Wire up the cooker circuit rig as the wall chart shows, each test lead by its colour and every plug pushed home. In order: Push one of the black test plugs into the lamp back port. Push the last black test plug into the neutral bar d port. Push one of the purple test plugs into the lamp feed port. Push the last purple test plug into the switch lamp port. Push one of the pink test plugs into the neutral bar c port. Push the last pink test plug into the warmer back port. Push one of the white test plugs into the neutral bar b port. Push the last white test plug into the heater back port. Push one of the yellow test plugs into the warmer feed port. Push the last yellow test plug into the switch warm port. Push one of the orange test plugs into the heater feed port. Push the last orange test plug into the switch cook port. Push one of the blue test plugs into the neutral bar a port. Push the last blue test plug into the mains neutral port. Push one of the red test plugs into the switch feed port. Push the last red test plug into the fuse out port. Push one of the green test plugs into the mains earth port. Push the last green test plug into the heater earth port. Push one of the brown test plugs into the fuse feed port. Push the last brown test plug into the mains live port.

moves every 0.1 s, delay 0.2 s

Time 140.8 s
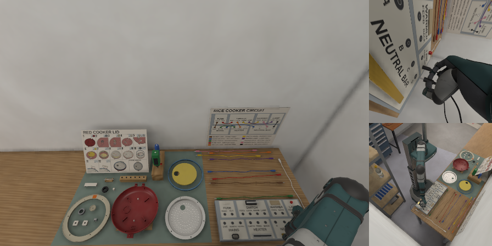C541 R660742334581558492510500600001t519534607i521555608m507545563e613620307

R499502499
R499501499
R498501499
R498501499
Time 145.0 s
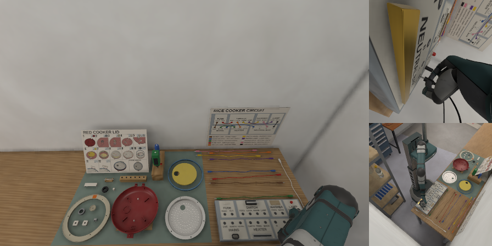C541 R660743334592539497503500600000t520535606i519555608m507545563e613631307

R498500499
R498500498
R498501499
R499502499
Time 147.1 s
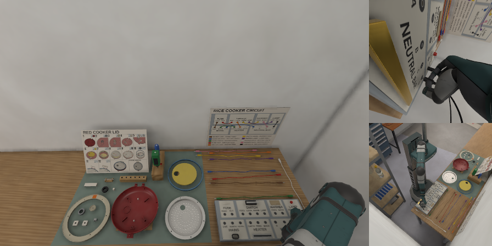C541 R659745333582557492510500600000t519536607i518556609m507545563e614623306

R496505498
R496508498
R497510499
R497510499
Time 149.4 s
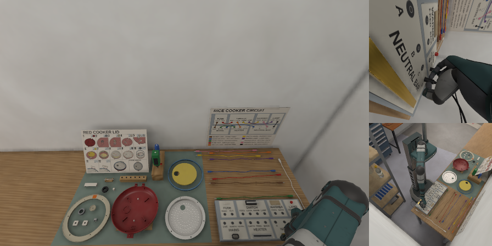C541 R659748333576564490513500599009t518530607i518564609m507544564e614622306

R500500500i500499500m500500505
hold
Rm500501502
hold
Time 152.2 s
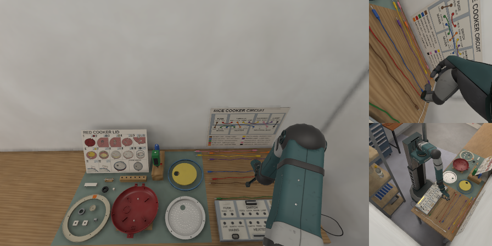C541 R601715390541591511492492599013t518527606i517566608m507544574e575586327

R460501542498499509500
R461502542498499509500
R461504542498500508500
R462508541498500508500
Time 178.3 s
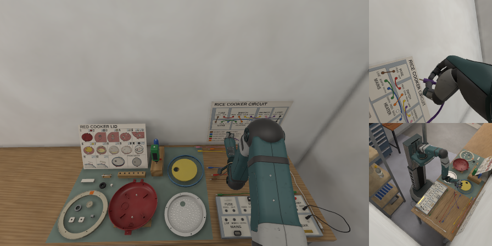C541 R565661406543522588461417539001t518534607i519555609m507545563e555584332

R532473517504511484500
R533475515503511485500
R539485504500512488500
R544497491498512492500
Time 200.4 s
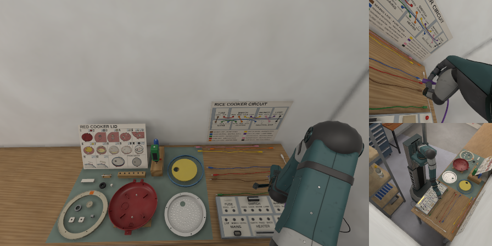C541 R613699368531592526534464587001t518534607i519554610m507546562e583574316

R499507485492491486500
R499507484492491485500
R498508484492491485500
R498508485492491485500
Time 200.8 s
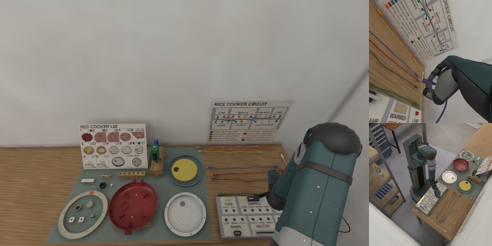C541 R613702361547586521515469594001t518534607i518554610m507546561e584576317

R499508484492491485500
R499507484492491485500
R499508484491491485500
R499508484491491485500i503488492m500499501
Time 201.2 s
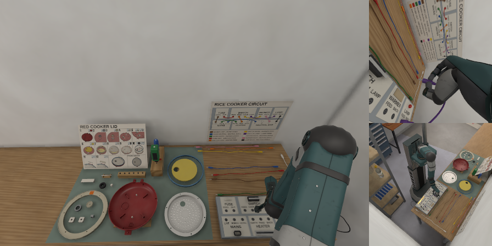C541 R613705355562576519496479598001t518534607i518554610m507546561e586580318

R499509484492492485500
R499515484492492485500
R499523485493493487500
R500530491495496491500
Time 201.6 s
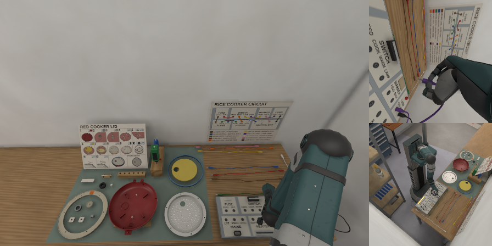C541 R613709348575564519481494598001t518534607i518554610m507545562e588586321

R500533496498498496500
R500528499
R500520499
R500510500
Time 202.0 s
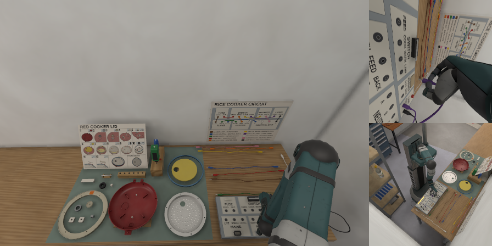C541 R613721345579558519476500597001t518534607i518554610m507545562e591601324

hold
hold
hold
hold
R498508499499500502500
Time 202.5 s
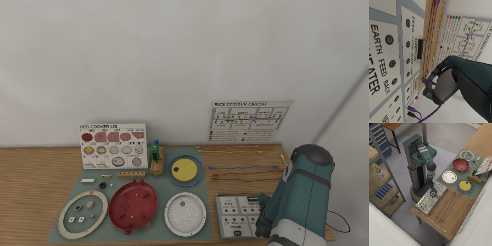C541 R613724345579558519476500597001t518534607i518554610m507545562e592604325

R497515499499501503500
R497516500499501503500
R498511501
R499507500500500501500
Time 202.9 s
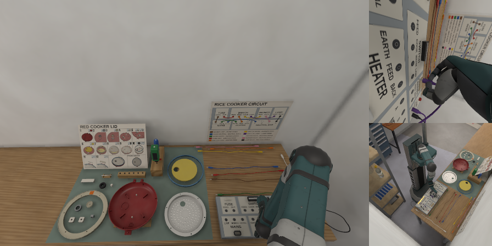C541 R612728345577561518477500597001t518534607i518554610m507545562e592607326

R499504500
R500503500
R499502499
R499501498
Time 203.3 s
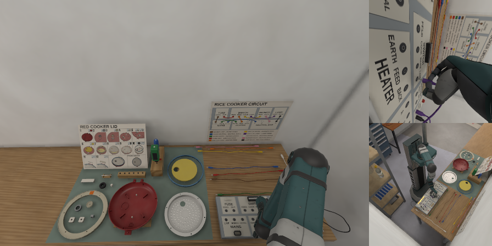C541 R612731345577561518477500597001t518534607i518554610m507545562e592609326

R498501498
R498501498
hold
R499501498t501512493i503487491
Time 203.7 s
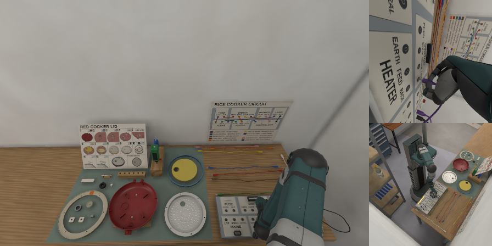C541 R611731345577561518477500597001t518534607i518554610m507545562e592610326

R499501498t501514492i503485489
R499502499t502516491i504483488
R500502500t502518489i504481486
R501503500t503520487i505480484
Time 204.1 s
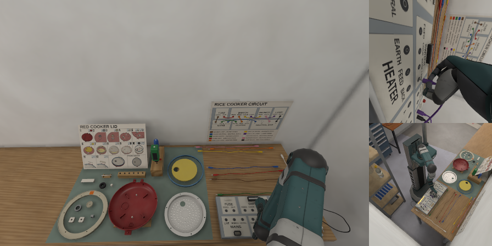C541 R611731344577561518477499597001t518534607i519554610m507545562e592610326

Rt503522486i505478482
R501503500
hold
hold
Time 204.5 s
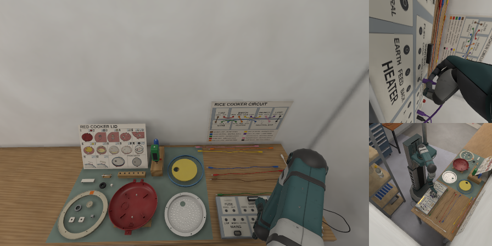C541 R611731345577561518477500597001t517534607i519555610m507545562e592610326

hold
hold
R500502498499501502500
R500504497499502504500
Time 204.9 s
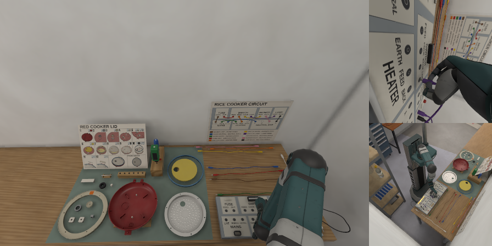C541 R611732345577561518477500597001t517534607i519554610m507545562e592611326

R500505497
R499507497
R499509497
R498510497
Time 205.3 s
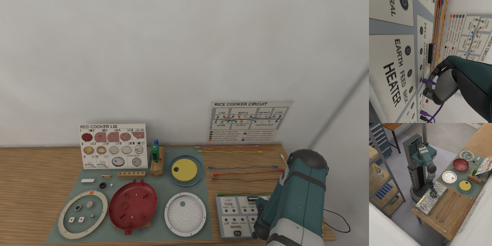C541 R611733344575564517479499598001t517534607i519555610m507545562e592611326

R499510497
R499509497
hold
R499503497
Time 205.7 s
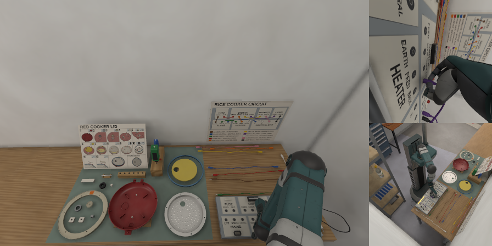C541 R611735344575564517479499598000t516534607i518555610m507545562e592613326

R499502497
R499500498
R499499498
hold
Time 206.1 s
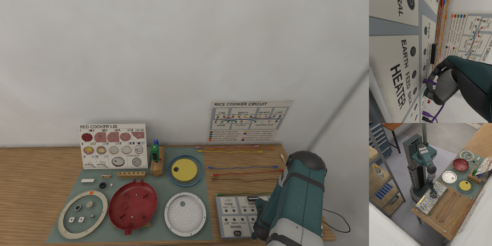C541 R611735344575564516479499598000t516534607i519555610m507545562e592613326

R499499498
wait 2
Rt502512494i502487492
R499500498t499500500i500499500
R499501498t500498500i500502500
Rt500495500i499504499
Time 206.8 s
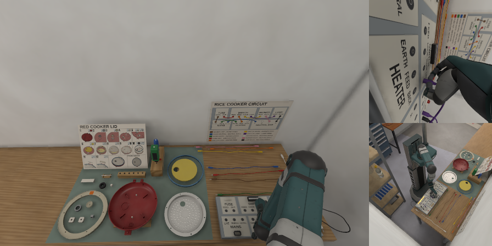C541 R611735344575564517479499598000t516534607i520555611m507545562e592612326

Rt500489499i498513498m500499503
R499499499t501493499i498512497m500499507
R492495498500498500500t501498499i499507498m500498507
R485489497500497500500t501502500i500501499m500500506
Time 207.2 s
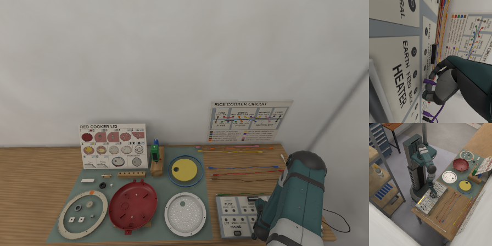C541 R611735344575564516479500598014t516526606i518566609m507544565e592613326

R484478496500497500500m500500505
R488467497500498500500i500499500
R494459499i500499500m500500503
R498455500
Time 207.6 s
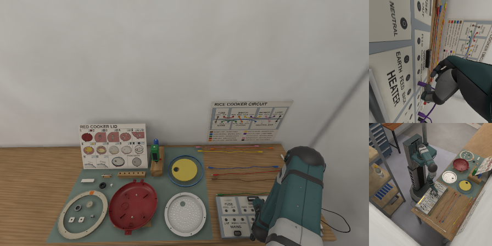C541 R605727342574564519475500597013t517527606i518567608m507543573e589605327

R498454504500500501500
R494455510500499503500
R486465522501498507500
R478477534502498511500
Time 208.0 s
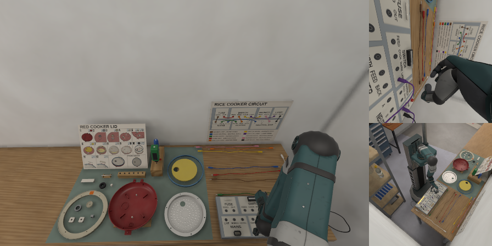C541 R603708344572566520474499597012t517528606i518566608m507543574e584583322

R473489543501498513500
R469496546501498514500
R468500547500499514500
R467501548500499514500
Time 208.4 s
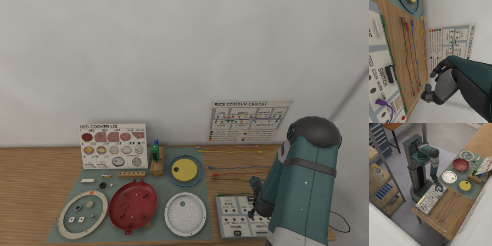C541 R593702360560577523472493596012t517528606i518566608m507543574e572573321

R467501547499500514500
R466501547499501514500
R466501547498502514500
R466501548498503514500
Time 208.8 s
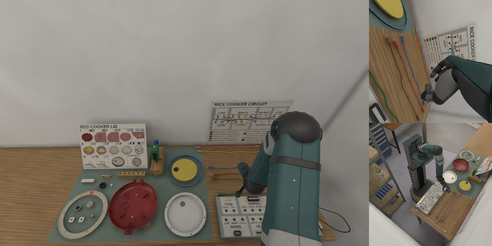C541 R579703380543587522474489596012t517528606i518566608m507543574e563572323

R467501548498503513500
R467501548498504513500
R467501547497505513500
R467501547497505512500
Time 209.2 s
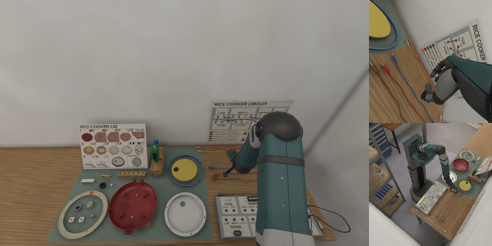C541 R566704400527595517482488598012t517528606i518566608m507543574e556576327

R467502547496506512500
R467503547496506512500
R467504547496507511500
R468507547496507511500
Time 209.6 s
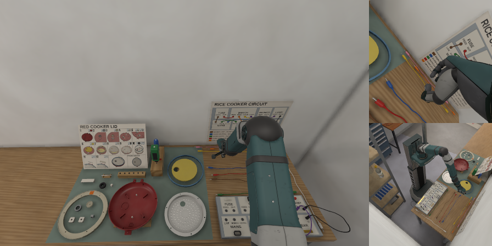C541 R552705419511599509492492599012t517528606i518566608m507543574e550585333

R469510546496507510500
R471512544497507509500
R476510536498507508500
R482508526498505506500
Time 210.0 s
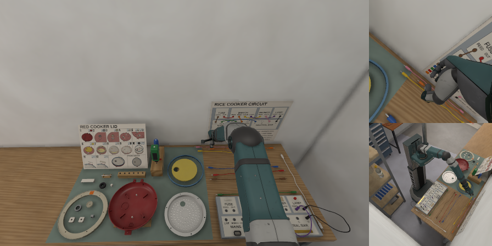C541 R539709438497600502503498600012t517528606i518566608m507543574e545603338

R491504514
R498502505501501501500
hold
hold
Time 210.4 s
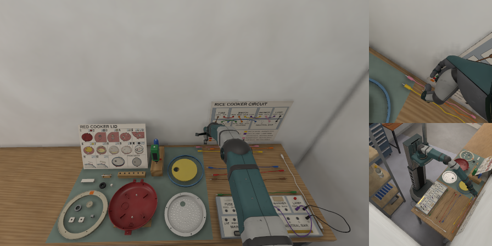C541 R534711445491600500508501600012t517528606i518566608m507543574e543614340

hold
R500504500e500504500
R500511500e500512500
R500520500e500520500
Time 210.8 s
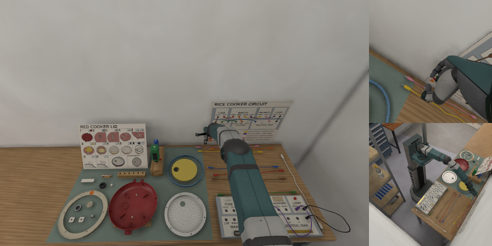C541 R534711445491600501508500600012t517528606i518566608m507543574e543614340

R500525500e500525500
R500528500e500527500
R500526500e500526500
R500524500e500524500
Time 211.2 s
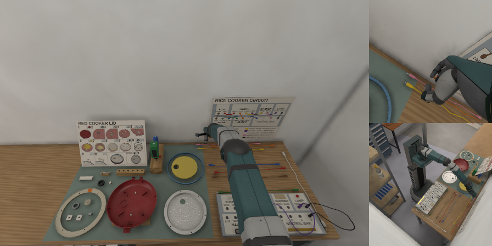C541 R534712445491600501508500600012t517528606i518566608m507543574e543614340

R500522499e500522500
R500522499e500522500
R500518500e500519500
R500510500
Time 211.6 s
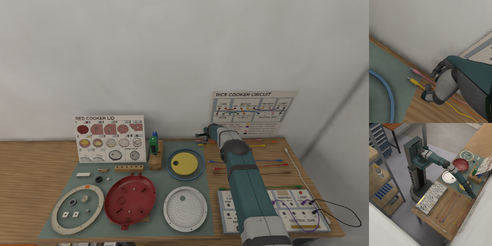C541 R534712445491600501508500600012t517528606i518566608m507543574e543614340

Re501503500
hold
hold
hold
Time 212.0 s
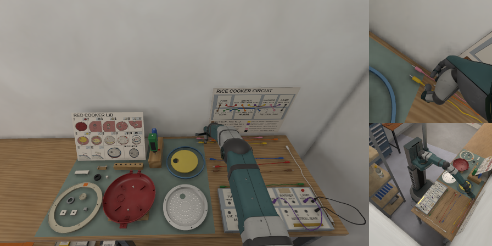C541 R534710445491600501508500600012t517528606i518566608m507543574e543613340

R500501500
R499503501500501501500
R496507502500503503500
R492512504501506506500
R488517505501509508500
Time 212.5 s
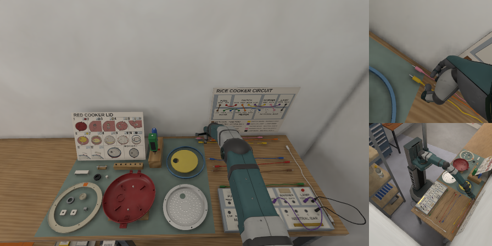C541 R534711446490600501509500600012t517528606i518566608m507543574e542615340

R488520505501508508500
R492522503501505505500
R497519501
R500514500501501501500
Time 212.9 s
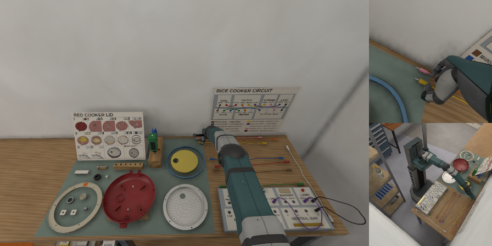C541 R529718448481598503520500598012t517528606i518566608m507543574e541625340

R500508500
hold
hold
Rt501504500i501495500
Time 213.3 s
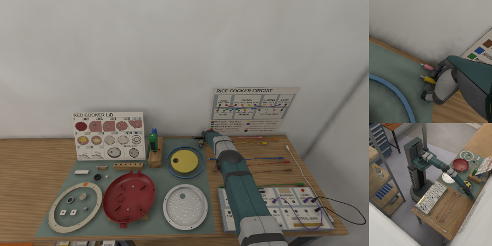C541 R528723448480598505521500598012t517528606i518566608m507543574e541629340

hold
Ri500495500
Rt500503500i500495500
Ri500495500
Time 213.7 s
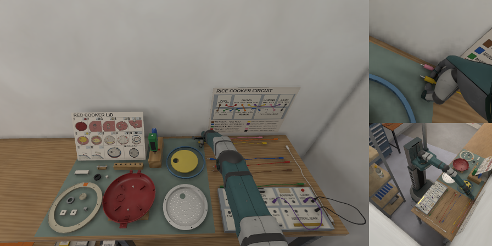C541 R528723448480598505521500598007t518530606i518562608m507543574e541629340

Rt500502500i501495500
Rt500503500i501495500
Rt500499500i500499500
Rt500501499i500499499m500500498
